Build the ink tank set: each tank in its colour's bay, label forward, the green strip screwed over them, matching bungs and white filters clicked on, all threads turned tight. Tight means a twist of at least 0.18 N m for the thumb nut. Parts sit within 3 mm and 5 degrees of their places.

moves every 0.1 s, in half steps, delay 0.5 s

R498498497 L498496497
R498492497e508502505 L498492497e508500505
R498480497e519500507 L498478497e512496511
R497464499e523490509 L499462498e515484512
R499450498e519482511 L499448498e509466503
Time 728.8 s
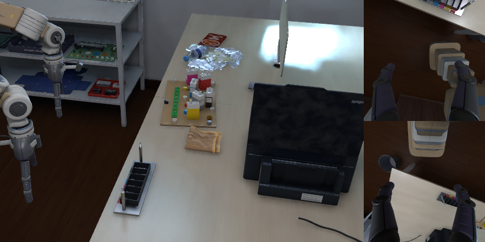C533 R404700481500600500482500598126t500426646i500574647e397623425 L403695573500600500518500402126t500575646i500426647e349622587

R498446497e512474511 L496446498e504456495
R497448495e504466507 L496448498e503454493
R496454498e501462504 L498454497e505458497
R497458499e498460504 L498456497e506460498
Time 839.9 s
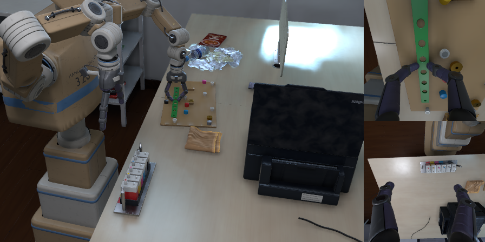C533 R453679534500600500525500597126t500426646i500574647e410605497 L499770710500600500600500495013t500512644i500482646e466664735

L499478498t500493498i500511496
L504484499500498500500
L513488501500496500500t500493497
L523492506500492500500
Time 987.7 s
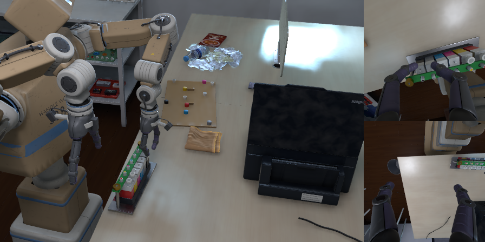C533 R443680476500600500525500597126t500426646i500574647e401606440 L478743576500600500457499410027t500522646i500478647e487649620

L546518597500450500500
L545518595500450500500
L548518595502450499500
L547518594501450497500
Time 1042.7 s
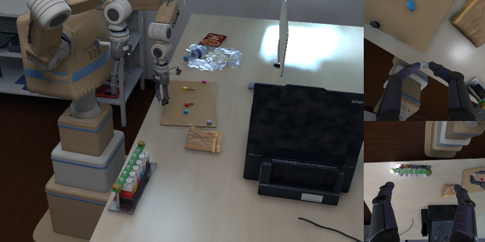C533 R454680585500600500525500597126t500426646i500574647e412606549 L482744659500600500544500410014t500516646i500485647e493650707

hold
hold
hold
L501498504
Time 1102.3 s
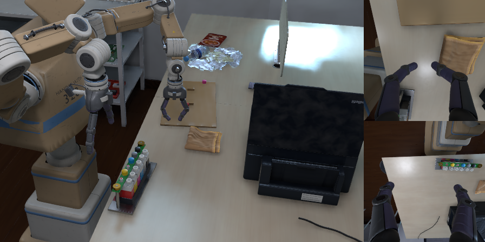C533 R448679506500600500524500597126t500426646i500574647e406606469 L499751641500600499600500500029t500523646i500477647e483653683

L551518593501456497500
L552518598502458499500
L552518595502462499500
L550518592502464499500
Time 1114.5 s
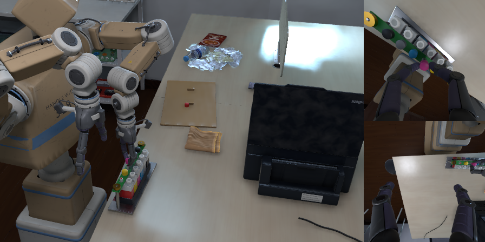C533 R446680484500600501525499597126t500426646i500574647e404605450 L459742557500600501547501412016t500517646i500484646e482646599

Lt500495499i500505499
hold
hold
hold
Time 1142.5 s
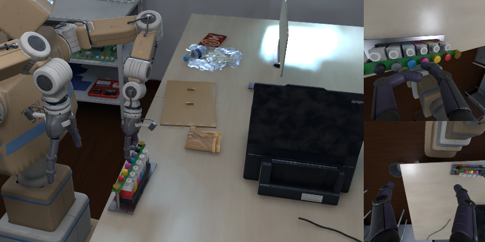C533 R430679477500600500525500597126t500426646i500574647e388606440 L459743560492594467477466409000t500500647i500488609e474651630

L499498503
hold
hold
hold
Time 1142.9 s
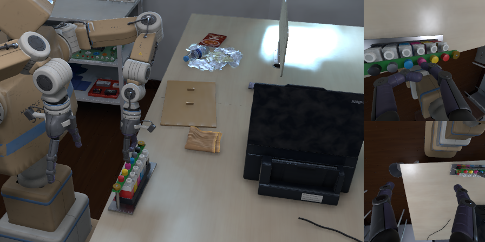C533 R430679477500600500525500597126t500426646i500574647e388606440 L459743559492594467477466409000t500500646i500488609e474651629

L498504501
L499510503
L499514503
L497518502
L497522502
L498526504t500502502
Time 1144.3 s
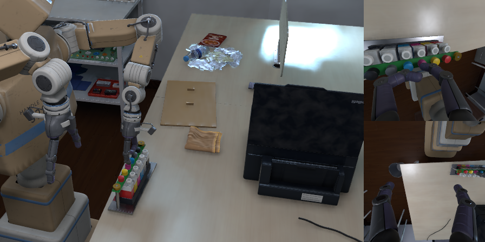C533 R430680476500600500525500597126t500426646i500574647e388606440 L459745558492594466477465409000t500499643i500488609e474654630

L488494460
L489502462
L493508478
L496512493
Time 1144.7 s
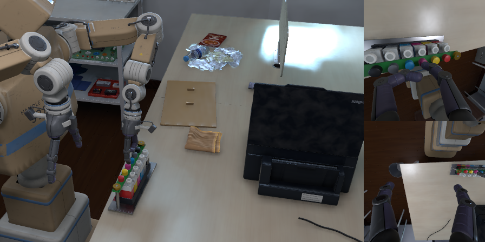C533 R430679477500600500525500597126t500426646i500574647e388606440 L459743559492594467477466409000t500501648i500488609e474652630

L498514501
L499516503
L499522506
L499528506
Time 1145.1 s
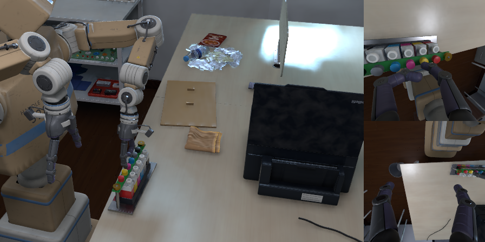C533 R430679476500600500525500597126t500426646i500574647e388606440 L457743551491594467477466409000t500500647i500488609e475652622

L499528506
Lt500502502
L499516510
L499504510t500502503e499492496
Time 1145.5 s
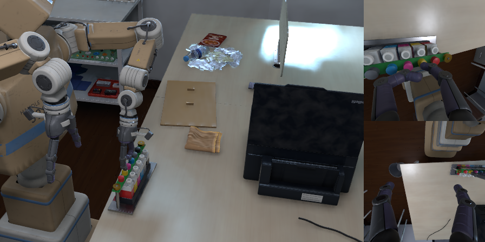C533 R430679477500600500525500597126t500426646i500574647e388606440 L457745550492594466477465409000t500499645i500488609e475654621

L500492507e499488498
L497482502t500501503e499486498
L493480485
L489484472t500500501
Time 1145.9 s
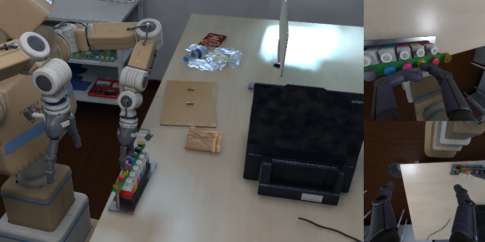C533 R430680476500600500525500597126t500426646i500574647e388606440 L457745550492594466477465409000t500498643i500488609e475655621

L488496463t500499499
L489504464
L492508477
L498510494
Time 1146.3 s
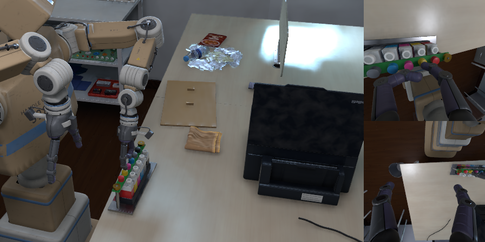C533 R430679477500600500525500597126t500426646i500574647e388606440 L457743550492594467477466409000t500500647i500488609e475652621

L499514503
L498518504
L498522504
L499526506t500502502
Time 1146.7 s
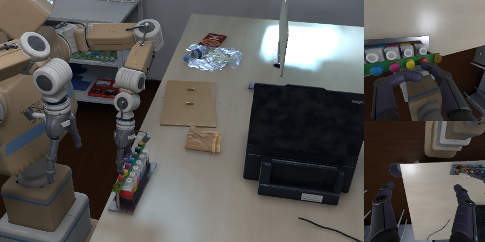C533 R430679476500600500525500597126t500426646i500574647e388606440 L455743543491594467477466409000t500500646i500488609e474652613

L499526506t500502502
hold
L499514510
L499502510t500503505
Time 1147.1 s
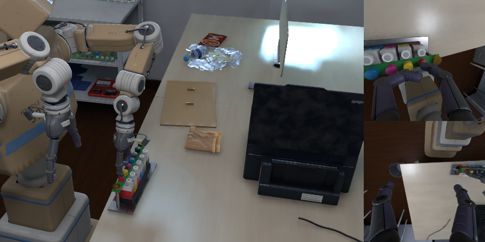C533 R430679477500600500525500597126t500426646i500574647e388606440 L455745542492594466477465409000t500498644i500488609e474654612

L499492506t500503505
L501484504t500503504
L510486501t500503503
L521490496t500501500
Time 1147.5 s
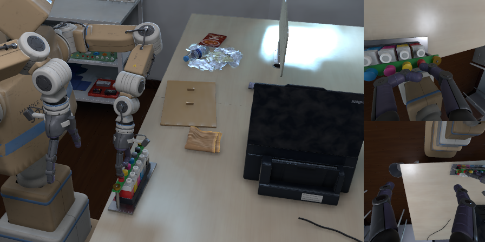C533 R430680476500600500525500597126t500426646i500574647e388606440 L455745541492594466477465409000t500497642i500488609e474655612

L530502495t500499498
L528508496t500498498
L516506499
hold
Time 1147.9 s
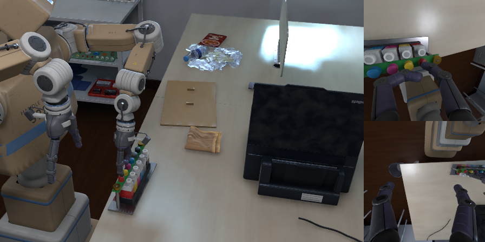C533 R430680476500600500525500597126t500426646i500574647e388606440 L456743542492594467477466409000t500501648i500488609e474653612

hold
hold
L498498501
hold
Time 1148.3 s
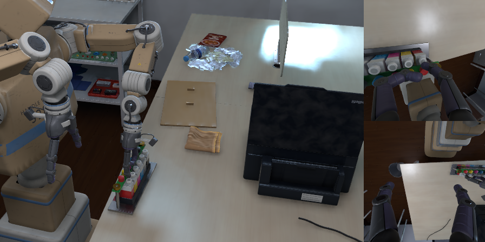C533 R430679476500600500525500597126t500426646i500574647e388606440 L461744541491594467477466409000t500501647i500488609e474653612

hold
L498504501
L497510499
L498516501
L498518501
L498522504
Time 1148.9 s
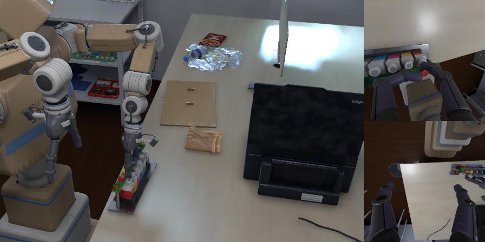C533 R430679476500600500525500597126t500426646i500574647e388606440 L462744541492594467477466409000t500500646i500488609e474654612

L499526506
L498526508
hold
L499514510t500502503
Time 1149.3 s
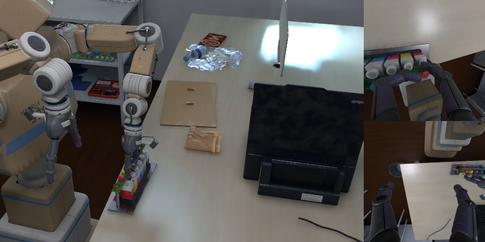C533 R430679476500600500525500597126t500426646i500574647e388606440 L462746540492594467477466409000t500500646i500488609e474655612

L499504510
L497492507t500502503
L497484507
L502480518t500500501
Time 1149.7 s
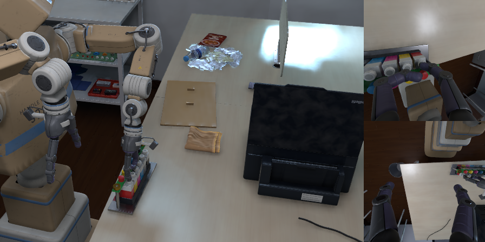C533 R430679476500600500525500597126t500426646i500574647e388606440 L461747540492594466477465409000t500499644i500488609e474656612

L505484533t500499499e502482532
L507494541
L509502539t500499499
L506508527
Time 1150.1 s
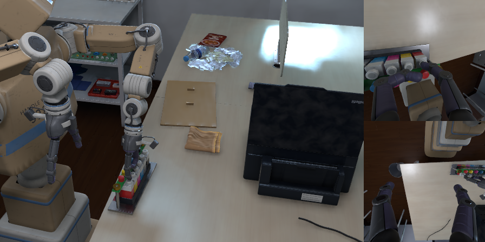C533 R430680476500600500525500597126t500426646i500574647e388606440 L462746541492594467477466409000t500501646i500488609e474655612

L501512509
L498514501
L497518499
L498522504
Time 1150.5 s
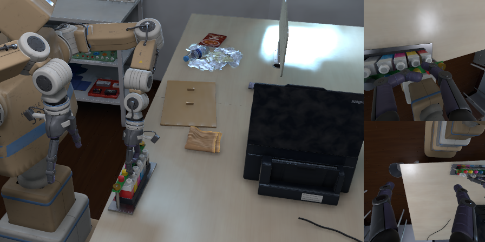C533 R430680476500600500525500597126t500426646i500574647e388607441 L463744546492594467477466409000t500500647i500488609e474653618

L499526506
L499526506
L500524507
L498514508t500501503
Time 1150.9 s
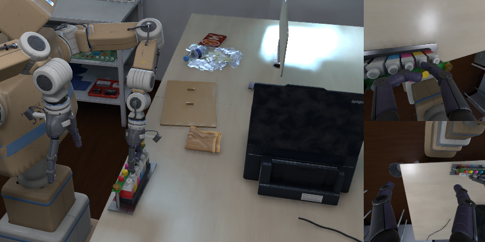C533 R430679477500600500525500597126t500426646i500574647e388607441 L464746549492594467477466409000t500500646i500488609e475654620

L498502508
L499492506t500501503
L499484506t500502503
L500480519t500502502
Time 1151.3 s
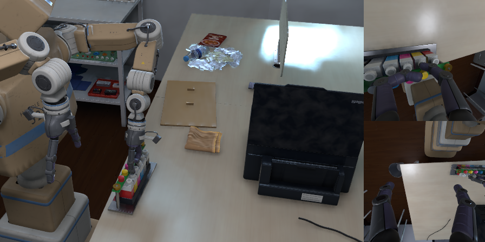C533 R430679476500600500525500597126t500426646i500574647e388607441 L464747548492594466477465409000t500498643i500488609e475655620

L503484534t500501500
L505494540t500499499
L508502538
L504508524t500499499
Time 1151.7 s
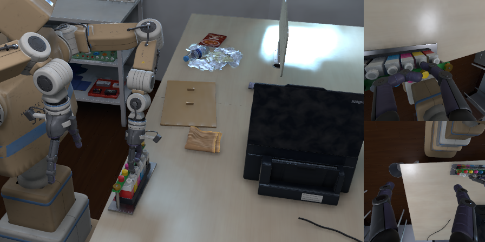C533 R430680476500600500525500597126t500426646i500574647e388607441 L464746549491594467477466409000t500500646i500488609e475654620

L501512509
L498516501
L497518499
L497520502
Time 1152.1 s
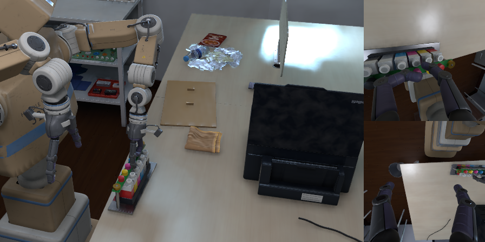C533 R430679477500600500525500597126t500426646i500574647e388607441 L465744554492594467477466409000t500501647i500488609e474652626

L498526504t500502502
L499526506t500502502
hold
L497512507t500505504
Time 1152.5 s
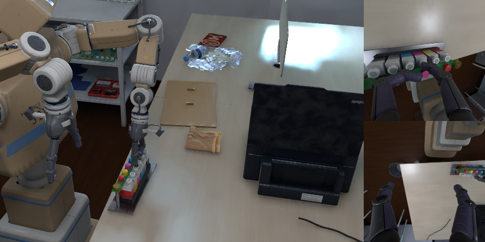C533 R430679477500600500525500597126t500426646i500574647e388607441 L466746557492594467477466409000t500499645i500488609e474654629

L496500505t500506506e501496497
L495488503t500506506e500488500
L495480503t500506505e498484501
L500480514t500504503
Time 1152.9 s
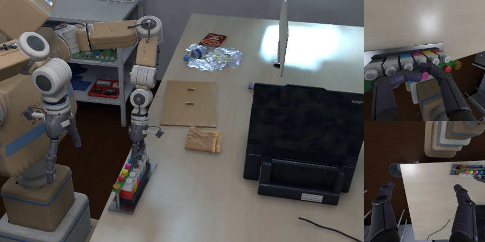C533 R430679476500600500525500597126t500426646i500574647e388607441 L466747557492594466477465409000t500496642i500488609e474655629

L505484530t500500499
L508494538t500498499
L508502538t500498498
L505504523
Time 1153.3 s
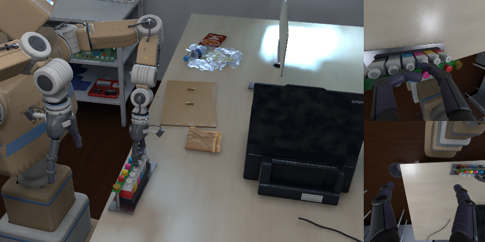C533 R430680477500600500525500597126t500426646i500574647e388606440 L466746558492594467477466409000t500499646i500488609e474654629

hold
hold
hold
hold
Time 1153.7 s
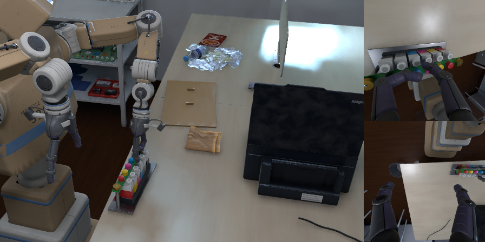C533 R430679477500600500525500597126t500426646i500574647e388606440 L467744562492594467477466409000t500501647i500488609e473651634

hold
hold
hold
L498504501
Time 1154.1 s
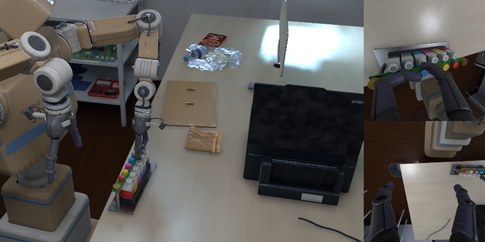C533 R430679477500600500525500597126t500426646i500574647e388606440 L468744565492594467477466409000t500500646i500488609e473652637

L497510502
L498514501
L498516501
L498520501
L499526503
L499526506t500501502
L500522507
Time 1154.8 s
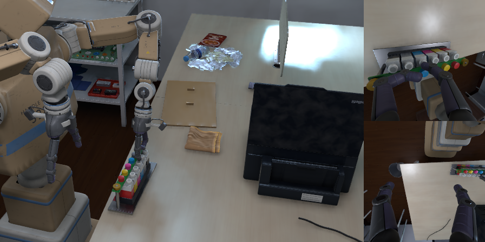C533 R430679477500600500525500597126t500426646i500574647e388606440 L468746565492594467477466409000t500500646i500488609e473653637

L500512507
L500500507t500503505
L499490506t500503505
L497482507t500503504
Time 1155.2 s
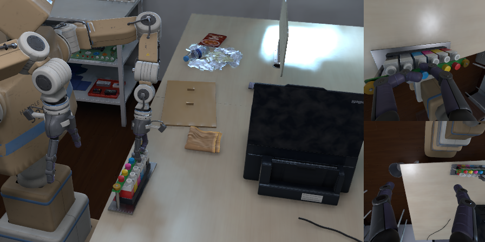C533 R430679477500600500525500597126t500426646i500574647e388606440 L468747564492594466477465409000t500497642i500488609e473654636

L499480517t500503502
L504484531t500500499
L506494539
L506504539
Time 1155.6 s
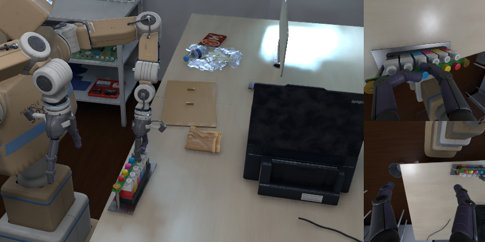C533 R430680476500600500525500597126t500426646i500574647e388606440 L468747565492594467477466409000t500498644i500488609e473654636

L504510524
L501512509
L500514500
L497518499
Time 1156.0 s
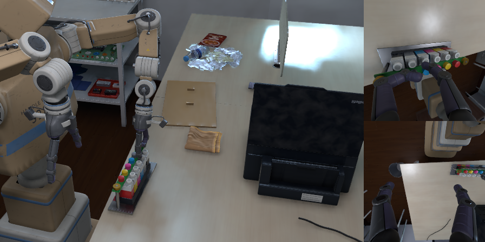C533 R430679477500600500525500597126t500426646i500574647e388606440 L469744569492594467477466409000t500501648i500488609e472652640

L498522501e505510492
L498526504e505514492
L499526506t500502502e505512492
Lt500502502
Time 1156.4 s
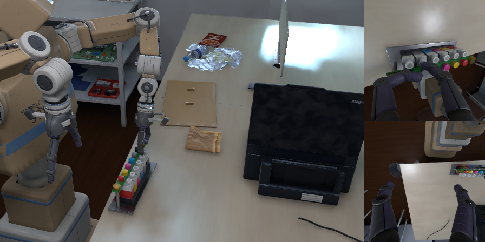C533 R430679477500600500525500597126t500426646i500574647e388606440 L470746574492594467477466409000t500500646i500488609e471653645

L499514506
L499502506t500502504
L499490506
L499482506t500501503
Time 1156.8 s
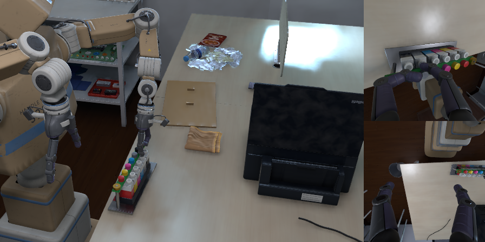C533 R430679476500600500525500597126t500426646i500574647e388606440 L470747573492594466477465409000t500498643i500488609e471654644

L500480514t500501502
L504484528t500501500
L507494536t500500499
L507502536
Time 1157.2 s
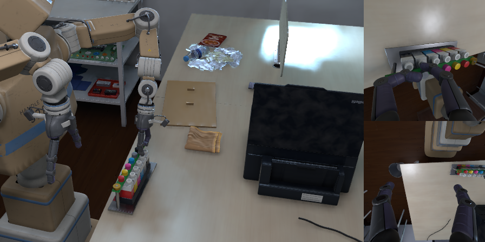C533 R430680476500600500525500597126t500426646i500574647e389606440 L470747573491594467477466409000t500499644i500488609e471653644

L505508523
L501512509
L498516501
L497516499
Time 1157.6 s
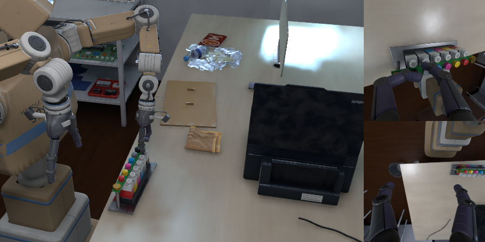C533 R430679477500600500525500597126t500426646i500574647e388606440 L471744577492594467477466409000t500501647i500488609e469651648

L498520501
L498524501
L498524504t500501502
hold
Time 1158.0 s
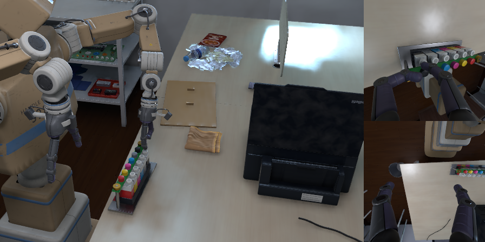C533 R430679477500600500525500597126t500426646i500574647e388606440 L472746582491594467477466409000t500500646i500488609e468652652

L500512507t500502504
L500502507
L498490504
L497484502t500503504
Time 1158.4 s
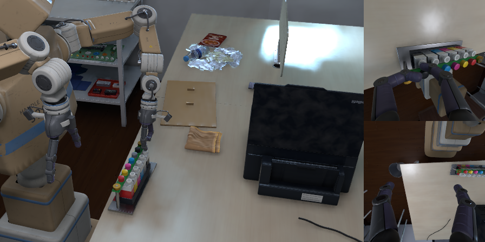C533 R430679477500600500525500597126t500426646i500574647e388606440 L472747581492594466477465409000t500498643i500488609e468654651

L496484501t500502502
Lt500501500
Lt500499498
hold
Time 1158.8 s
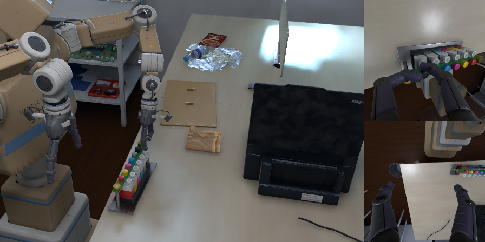C533 R430680476500600500525500597126t500426646i500574647e389606440 L472746581491594467477466409000t500498645i500488609e468653651

hold
hold
L499496498
hold
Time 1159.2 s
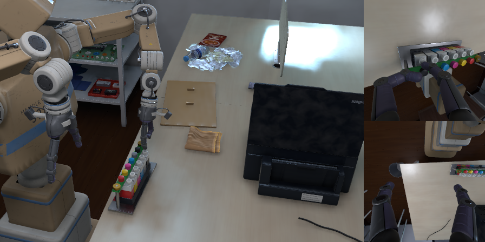C533 R430679477500600500525500597126t500426646i500574647e388606440 L472744582492594467477466409000t500501648i500488609e467652652

hold
L497498499
hold
hold
L492476488508500497500
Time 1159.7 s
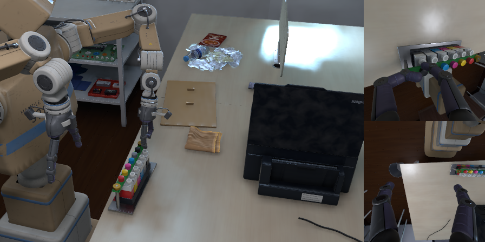C533 R430679477500600500525500597126t500426646i500574647e388606440 L472744582492594467477466409000t500500646i500488609e467652652

L486452475517500496500
L478436455523500495500e519434411
L471434440524500494500e514428386
L468432433526500493500
L469434434527500494500
L474444445526500495500
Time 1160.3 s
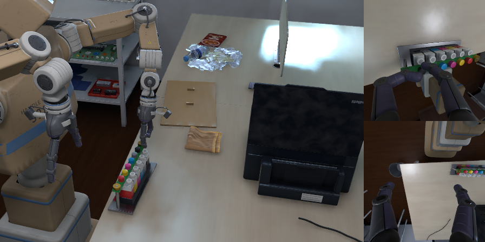C533 R430679477500600500525500597126t500426646i500574647e388606440 L471741580493595470477469408000t500500646i500488609e468650650

L478458459520500494500
L486476478511500498500
hold
L499498503500500500500
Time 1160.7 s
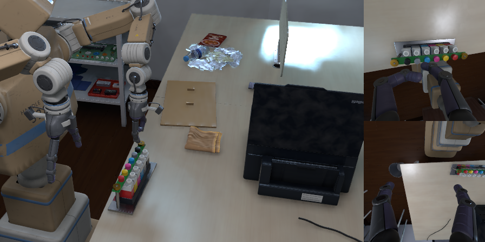C533 R430679477500600500525500597126t500426646i500574647e388606440 L466728568497599488476487404000t500500646i500488609e471636629

hold
hold
hold
hold
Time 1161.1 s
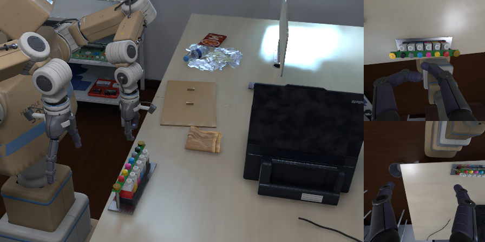C533 R430680476500600500525500597126t500426646i500574647e388606440 L462721561500600500476500403000t500500646i500488609e467628610

hold
hold
hold
L498498504
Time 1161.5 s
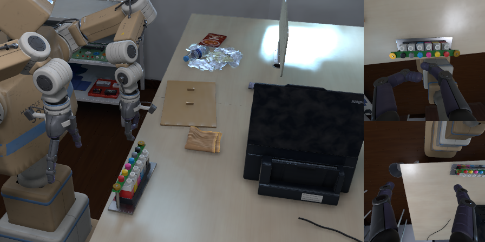C533 R430679476500600500525500597126t500426646i500574647e388606440 L463721561500600500476500403000t500500646i500488609e467628610

hold
L498498504
hold
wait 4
L492514488492500503500
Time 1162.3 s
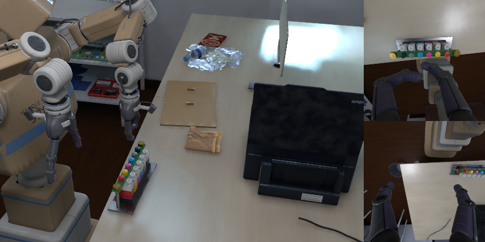C533 R430679476500600500525500597126t500426646i500574647e388606440 L463721561500600500476500403000t500500646i500488609e467628610

L485532474483500504500
L481548460477500505500
L478554452474500505500
L475558447473500506500
L477556450473500506500
L480548458474500507500
L485536469477500505500
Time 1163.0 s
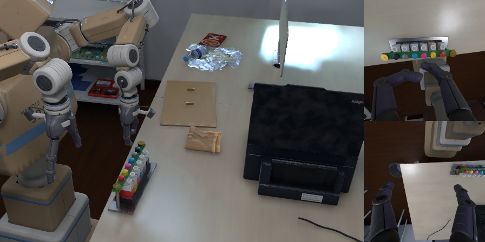C533 R430679476500600500525500597126t500426646i500574647e388606440 L461726557498600493476492403000t500500646i500488609e469631611

L490518485
L495504496
hold
hold
